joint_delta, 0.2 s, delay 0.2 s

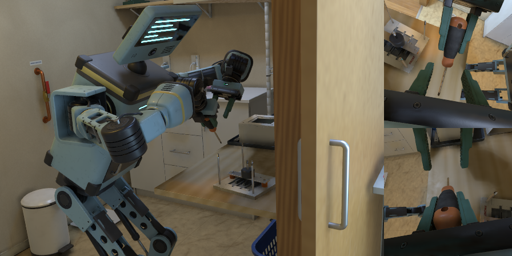R joints 118 41 -73 125 101 -59 -5, 400 -6 191, 0 71 -71, 100 -1 -1, 31. L joints 129 46 -82 116 -55 65 154, 410 59 211, -17 -65 -74, -99 12 13, 50. Torso joints 356. Base. Camera 913 -1279 542, -40 88 -26, 92 40 -7

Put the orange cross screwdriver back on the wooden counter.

R500500500500500500500469 L498496497500495495503500 B500500500
